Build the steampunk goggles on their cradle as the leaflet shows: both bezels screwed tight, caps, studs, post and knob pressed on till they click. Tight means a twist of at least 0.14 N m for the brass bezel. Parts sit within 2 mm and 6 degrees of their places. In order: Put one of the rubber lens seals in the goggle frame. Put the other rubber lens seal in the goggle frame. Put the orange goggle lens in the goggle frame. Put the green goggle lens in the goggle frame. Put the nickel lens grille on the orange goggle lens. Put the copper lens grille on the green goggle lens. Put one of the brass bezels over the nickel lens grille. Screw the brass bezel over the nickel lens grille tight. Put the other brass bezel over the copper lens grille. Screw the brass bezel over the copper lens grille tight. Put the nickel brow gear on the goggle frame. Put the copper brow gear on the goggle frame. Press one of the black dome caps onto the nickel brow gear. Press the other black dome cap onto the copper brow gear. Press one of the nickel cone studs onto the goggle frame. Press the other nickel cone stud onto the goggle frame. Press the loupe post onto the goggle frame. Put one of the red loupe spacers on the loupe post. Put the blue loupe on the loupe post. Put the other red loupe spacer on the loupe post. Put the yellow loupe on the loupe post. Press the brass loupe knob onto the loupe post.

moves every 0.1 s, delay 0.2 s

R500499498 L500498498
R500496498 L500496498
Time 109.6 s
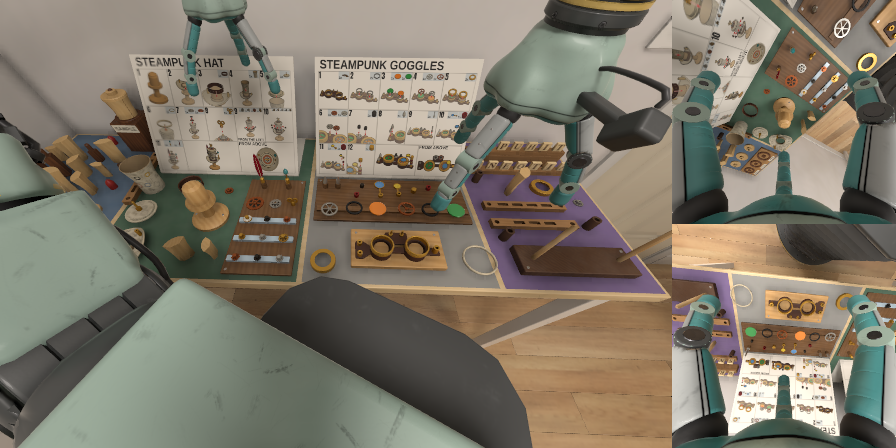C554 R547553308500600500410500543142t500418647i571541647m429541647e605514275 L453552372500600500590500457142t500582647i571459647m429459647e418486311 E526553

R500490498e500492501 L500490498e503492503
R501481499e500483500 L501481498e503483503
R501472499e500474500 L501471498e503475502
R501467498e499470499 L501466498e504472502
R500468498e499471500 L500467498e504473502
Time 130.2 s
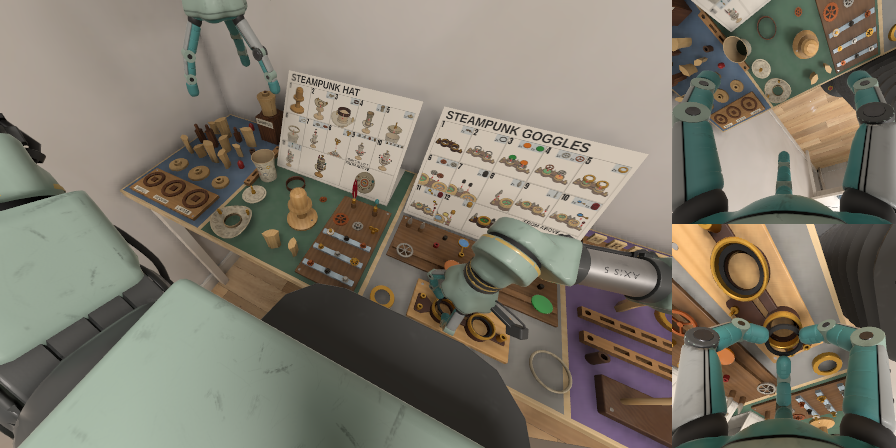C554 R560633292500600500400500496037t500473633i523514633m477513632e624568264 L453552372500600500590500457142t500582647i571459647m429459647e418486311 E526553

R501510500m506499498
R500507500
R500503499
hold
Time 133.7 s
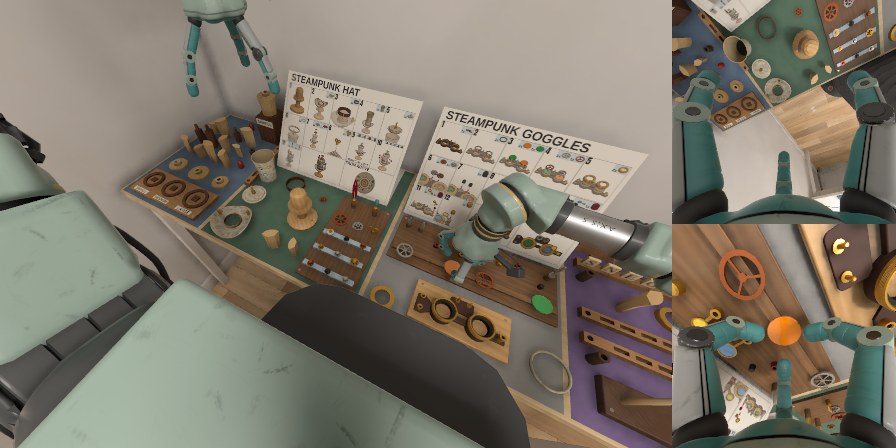C554 R574638320500600500400500496047t500468632i527516633m473516632e621566268 L453552372500600500590500457142t500582647i571459647m429459647e418486310 E526553

R499513498
R500508498
hold
hold
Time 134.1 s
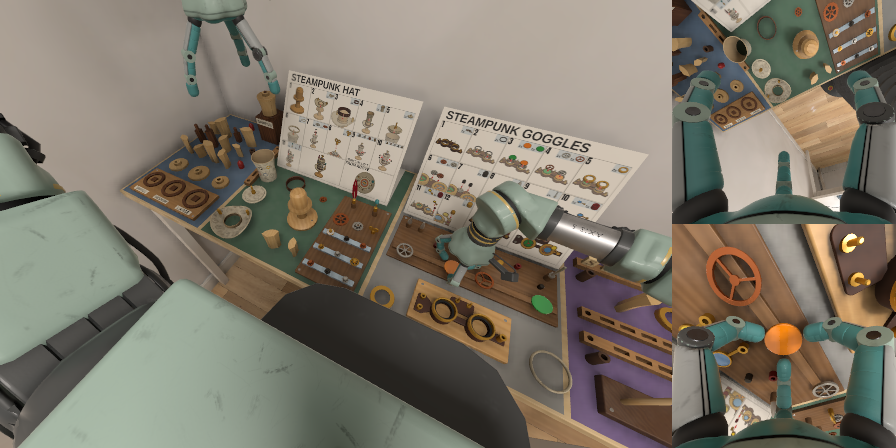C554 R574643320500600500400500496047t500468632i527516633m473516632e620570268 L453552372500600500590500457142t500582647i571459647m429459647e418486310 E526553

R500499499
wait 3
Rt500504500i496497500m504498500
hold
Ri496498500m504498500
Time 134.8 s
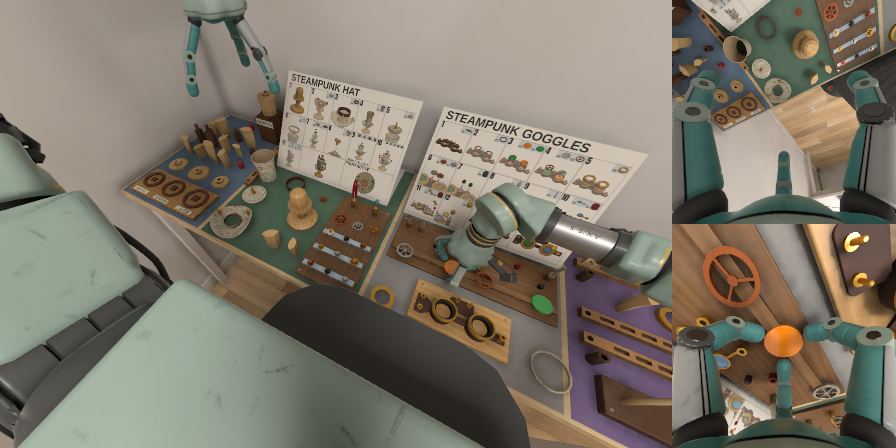C554 R574644320500600500400500496047t500468632i527516633m473516632e620570268 L453552372500600500590500457142t500582647i571459647m429459647e418486310 E526553

Rt500506500i495498500m504497500
Ri495498500m504497500
Rt500501500i498499499m501499500
Rt500502498i496497497m504498497
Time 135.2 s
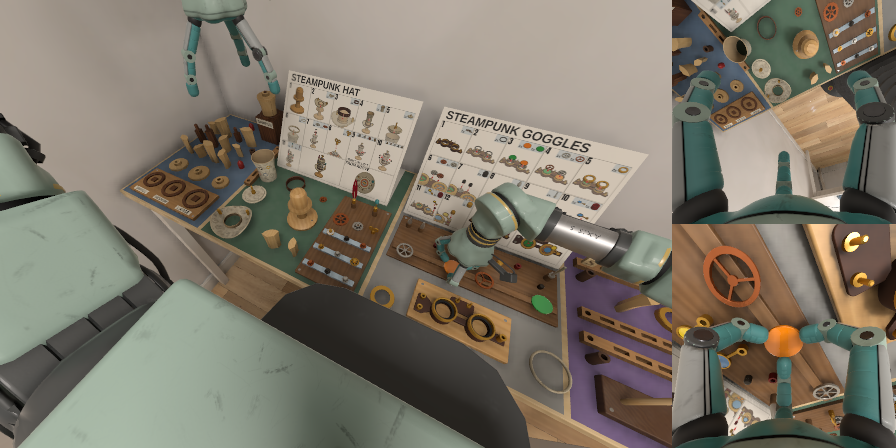C554 R574644320500600500400500496038t500473633i523514633m477514633e620570268 L453552372500600500590500457142t500582647i571459647m429459647e418486311 E526553

Ri495497497m505498497
Rt500503498
Rt500504498i495497497m506497497
R501496499i494496497m507497497
R501489499t500505497i493496496
R501478497m508496496
R500465493
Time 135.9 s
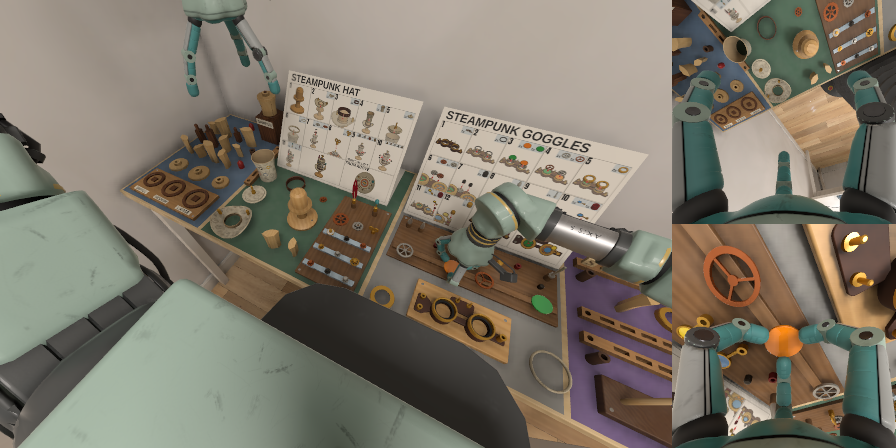C554 R574644320500600500400500496037t500473632i523513632m477513632e620570268 L453552372500600500590500457142t500582647i571459647m429459647e418486311 E526553

R501461480
R503467461
R505478444
R506489434
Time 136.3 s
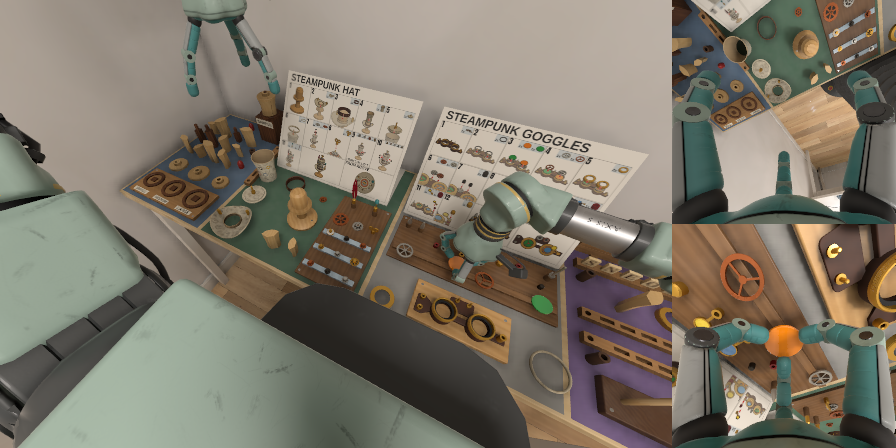C554 R574635318500600500400500496037t500473632i523513632m477513632e622565267 L453552372500600500590500457142t500582647i571459647m429459647e418486310 E526553

R506495432
R505500434
R504503445
R502508459
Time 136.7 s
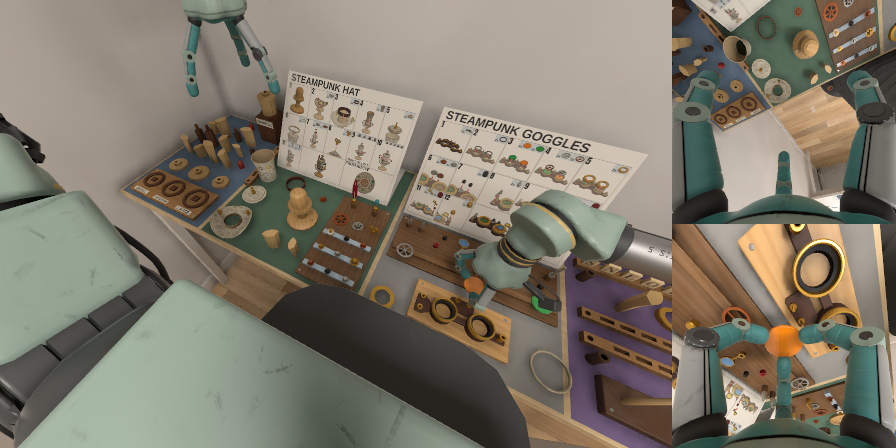C554 R576630300500600501400500496037t500473632i523513632m477513632e631562255 L453552372500600500590500457142t500582647i571459647m429459647e418486311 E526553

R501509475
hold
R500502495
hold
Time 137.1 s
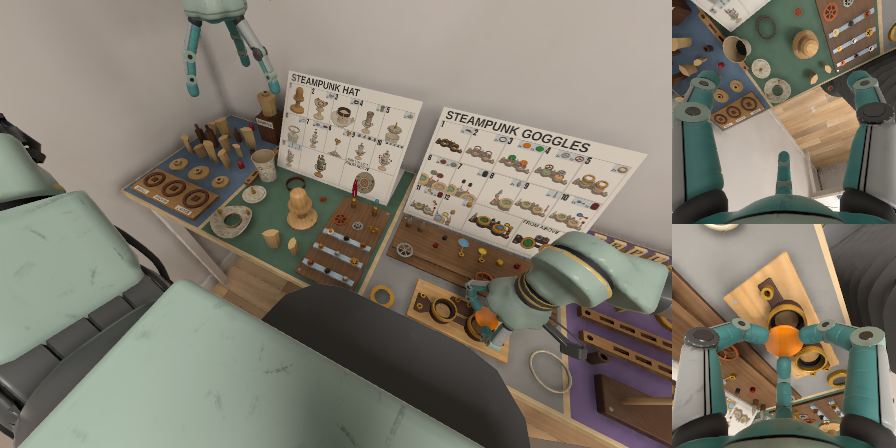C554 R577632285500600501400500496037t500473632i523513632m477513632e635564246 L453552372500600500590500457142t500582647i571459647m429459647e418486311 E526553

hold
hold
R500504499
R499509498e499502502
R499512498e499503502
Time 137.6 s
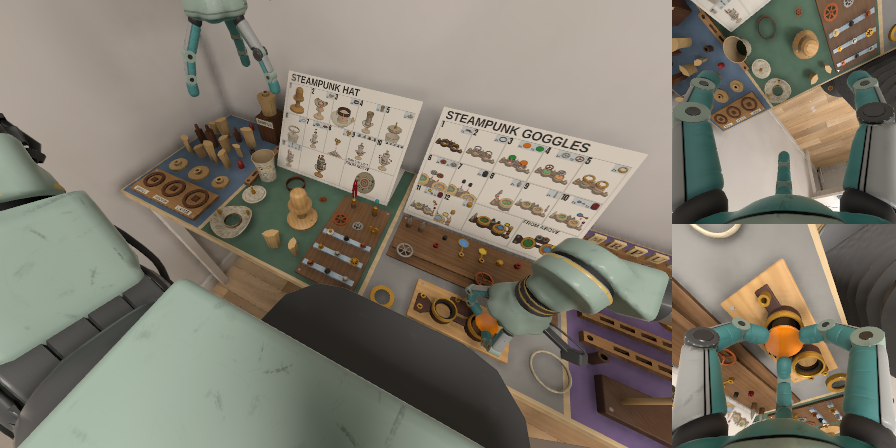C554 R577633284500600500400500496037t500473632i523513632m477513632e635565245 L453552372500600500590500457142t500582647i571459647m429459647e418486311 E526553

R500511499e498505502
R500507499
hold
hold
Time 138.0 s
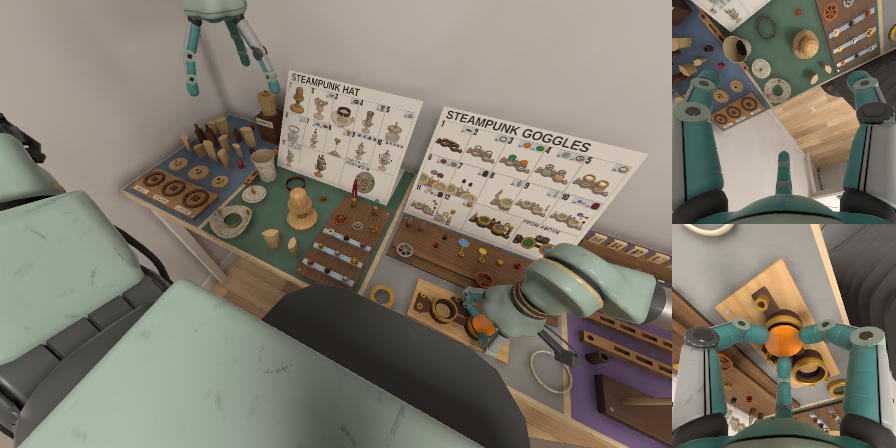C554 R577636284500600500400500496037t500473632i523513632m477513632e635565245 L453552372500600500590500457142t500582647i571459647m429459647e418486311 E526553

hold
Rt500505498m508497496
hold
R500500500
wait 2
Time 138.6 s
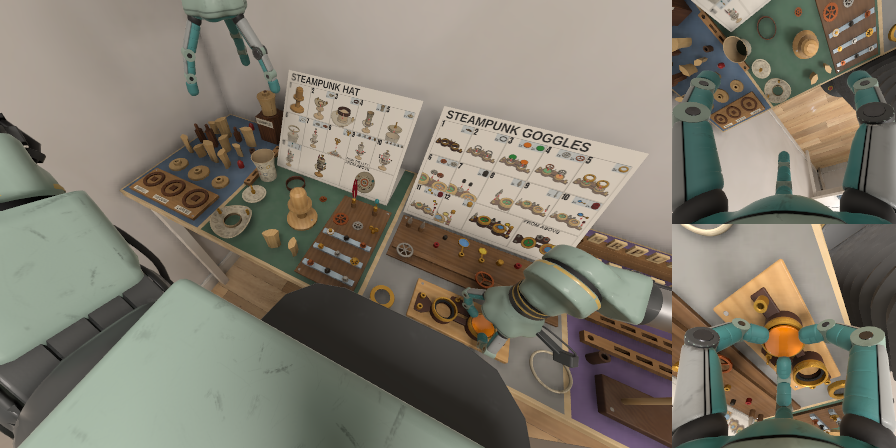C554 R577637283500600500400500496037t500473632i523513632m477513632e635566245 L453551372500600500590500457142t500582647i571459647m429459647e418486311 E526553

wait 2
Rt500503499i496498499m504498498
Rt500499500i499500500m501500500
Rt500498500i501501500m499501500
Rt500497500i503502500m497502500
Rt500496500i504502500m496502500
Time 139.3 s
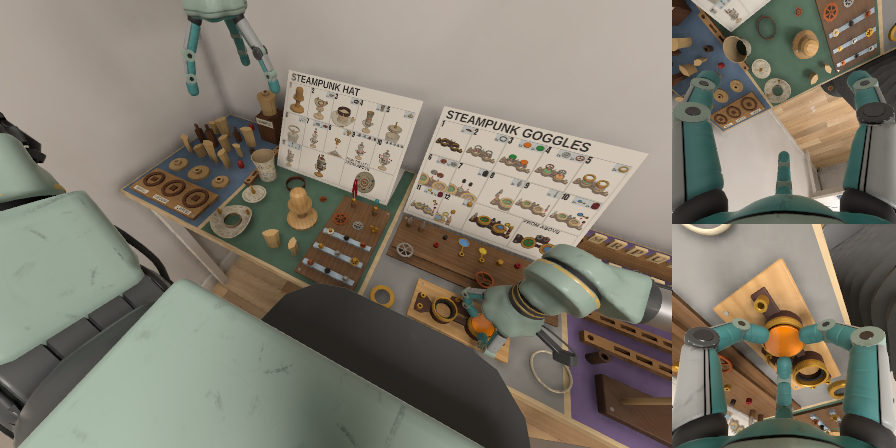C554 R577637284500600500400500496037t500473632i523513632m477514632e635566245 L453551372500600500590500457142t500582647i571459647m429459647e418486311 E526553

hold
Rt500497501i504502501m496502501
Rt500497501m498501501
R501496499t500498500i503502501m499500500
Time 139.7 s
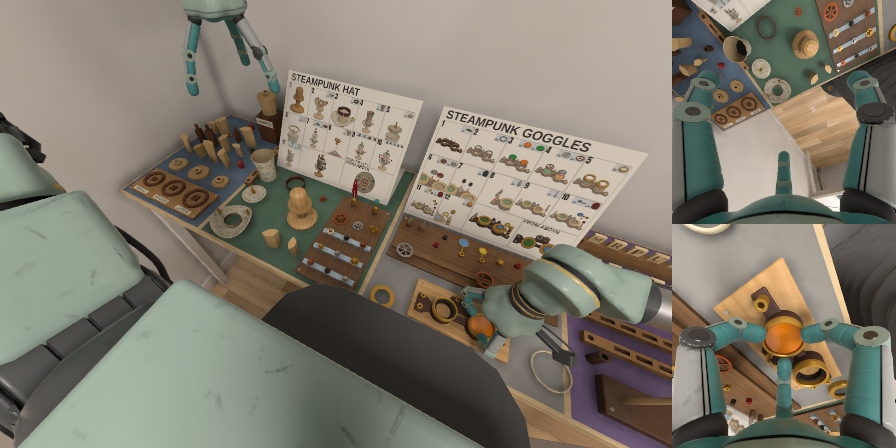C554 R577637284500600500400500496043t500470632i525514632m474515632e635566245 L453551372500600500590500457142t500582647i571459647m429459647e418486311 E526553

R503488499t500500499i503502501
R513483503t500501500i501501501
R529483508i499500500
R546487514
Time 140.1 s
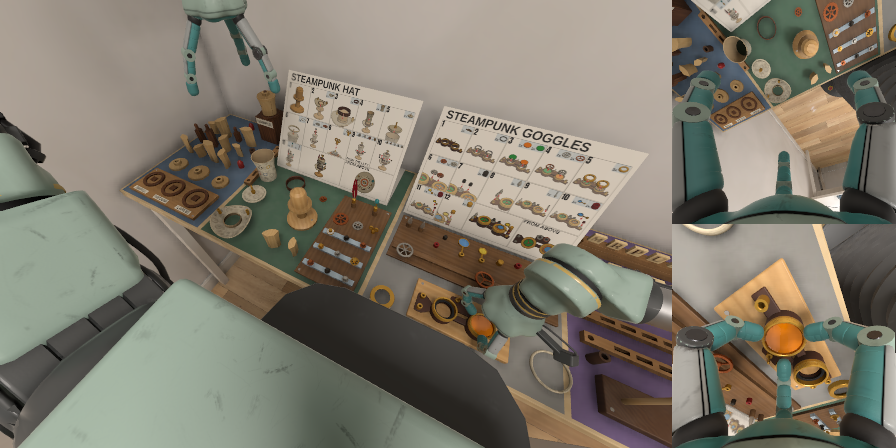C554 R578636284500600500400500496048t500468632i528516633m473516632e635566245 L453551372500600500590500457142t500582647i571459647m429459647e418486311 E526553

R559492518
R566496520
R569498521
R566501520
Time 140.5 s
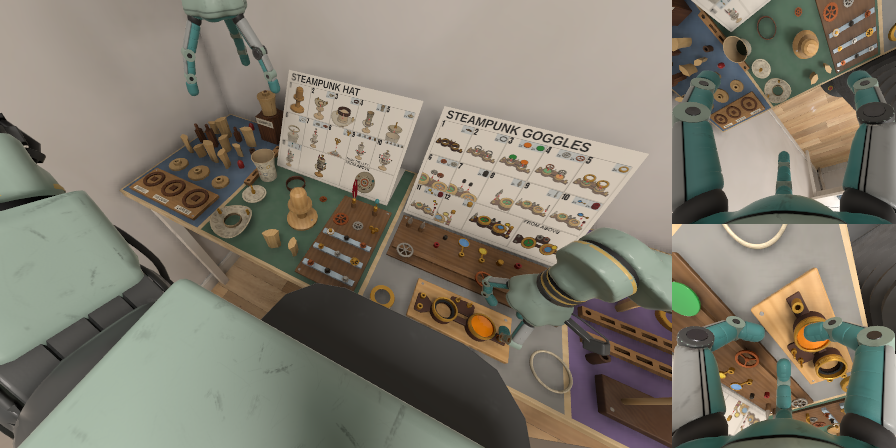C554 R590631288500600500400500496047t500468633i528516633m473516632e638561238 L453551372500600500590500457142t500582647i571459647m429459647e418486311 E526553

R562506518
R549511514
R533517509
R516516504
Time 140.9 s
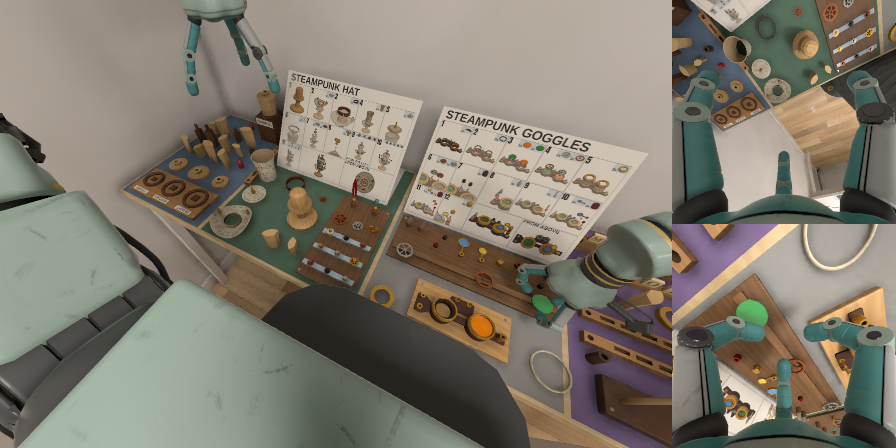C554 R611632295499600500400499496047t500468633i528516633m473516632e640559232 L453551372500600500590500457142t500582647i571459647m429459647e418486311 E526553

R506511501
hold
hold
hold
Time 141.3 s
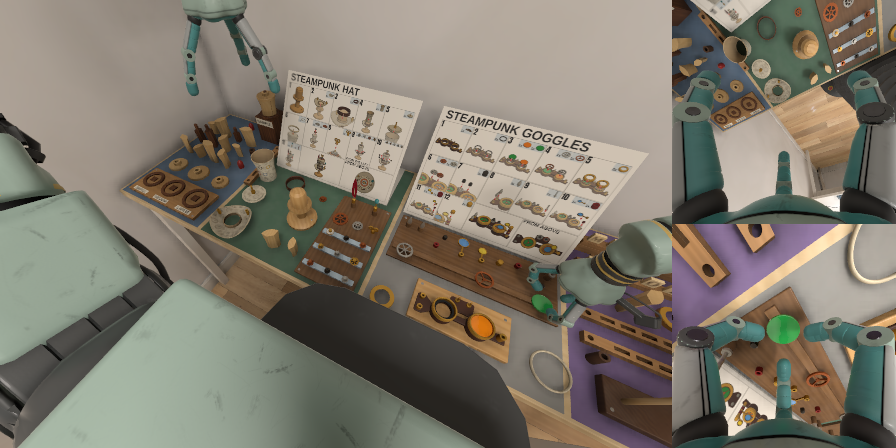C554 R619637298499600500400499496047t500468633i528516633m473516632e640561232 L453551372500600500590500457142t500582647i571459647m429459647e418486311 E526553

hold
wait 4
R499505499
R499511499
R499515499
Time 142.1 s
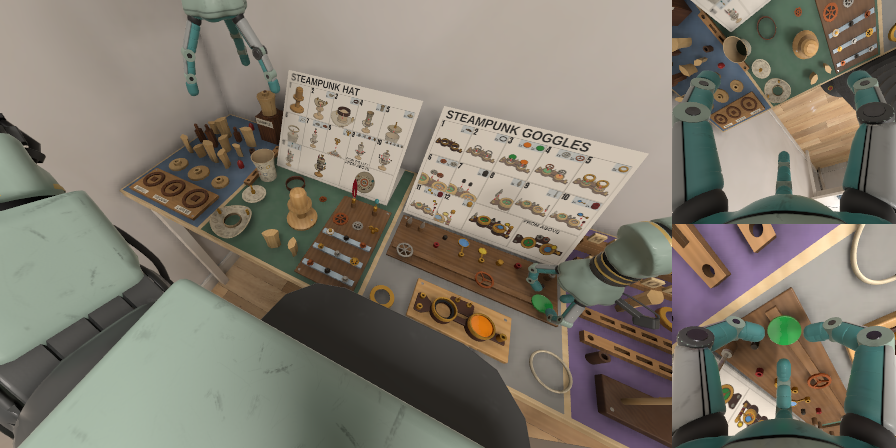C554 R620638298500600500400500496047t500468633i528516633m473516632e640561232 L453551372500600500590500457142t500582647i571459647m429459647e418486311 E526553

R499515499
R499510499
hold
hold
